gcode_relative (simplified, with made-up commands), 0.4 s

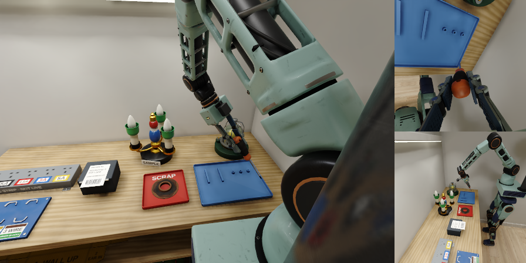R 450 -51 194, -27 -55 -79, 60 -74 31, 31. Base. Camera -87 187 580, 85 -13 -51, -14 -99 2

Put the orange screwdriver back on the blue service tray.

G91 G1 X-40.7 Y20.2 Z-19.7 A1.8 B13.1 C32.2 S0.3
